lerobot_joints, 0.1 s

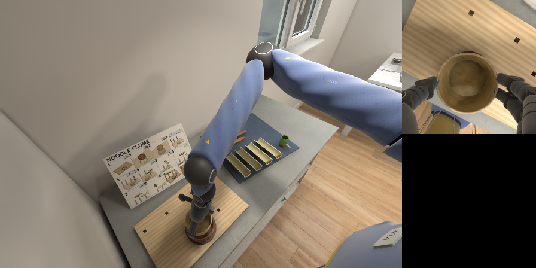R joints 97 6 -110 119 -69 -11 -97, 546 137 911, 12 6 -99, 47 -88 0, 103, tips 0 -67 176, 15 58 178, -15 58 178. Torso joints 761. Base. Camera 279 275 1678, 59 -41 -69, -62 -78 -7
{"j1.pos": 96.8, "j2.pos": 6.2, "j3.pos": -110.4, "j4.pos": 118.9, "j5.pos": -68.6, "j6.pos": -11.3, "j7.pos": -97.4, "grip.pos": 67, "thumb_x.pos": 0.0, "thumb_y.pos": -67.0, "thumb_z.pos": 176.5, "index_x.pos": 15.2, "index_y.pos": 58.2, "index_z.pos": 178.0, "middle_x.pos": -15.2, "middle_y.pos": 58.1, "middle_z.pos": 177.9, "t1.pos": 760.5, "forward.pos": 0.0, "left.pos": 0.0, "turn_left.pos": 0.0}

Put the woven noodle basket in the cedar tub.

{"j1.pos": 96.1, "j2.pos": 6.2, "j3.pos": -111.0, "j4.pos": 118.5, "j5.pos": -68.3, "j6.pos": -12.1, "j7.pos": -97.9, "grip.pos": 58, "thumb_x.pos": 0.0, "thumb_y.pos": -48.6, "thumb_z.pos": 176.5, "index_x.pos": 15.2, "index_y.pos": 43.9, "index_z.pos": 177.3, "middle_x.pos": -15.2, "middle_y.pos": 42.7, "middle_z.pos": 177.1, "t1.pos": 760.5, "forward.pos": 0.0, "left.pos": 0.0, "turn_left.pos": 0.0}
